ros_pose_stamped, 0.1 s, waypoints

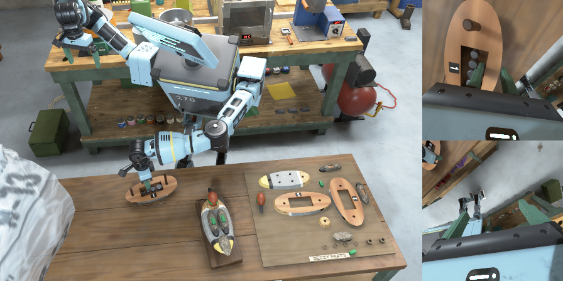R 308 -392 444, 0 0 -100, 0 -100 0, 110. L 532 -98 31, 0 1 -100, -79 -62 0, 36. Base. Camera 1264 416 1221, -65 -19 -74, -27 96 -1
right_pose: {position: {x: 0.3078, y: -0.3922, z: 0.4442}, orientation: {x: -1.000, y: -0.001, z: 0.001, w: 0.000}}
right_gripper: {position: 0.1100}
left_pose: {position: {x: 0.5319, y: -0.0976, z: 0.0309}, orientation: {x: -0.899, y: 0.438, z: 0.001, w: 0.003}}
left_gripper: {position: 0.0362}
base: {forward: 0.0000, left: 0.0000, turn_left: 0.000}

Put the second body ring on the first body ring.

right_pose: {position: {x: 0.3078, y: -0.3921, z: 0.4444}, orientation: {x: -1.000, y: 0.000, z: 0.000, w: 0.000}}
left_pose: {position: {x: 0.5318, y: -0.0971, z: 0.0317}, orientation: {x: -0.898, y: 0.439, z: 0.002, w: 0.001}}
left_gripper: {position: 0.0327}
base: {forward: 0.0001, left: 0.0003, turn_left: 0.000}
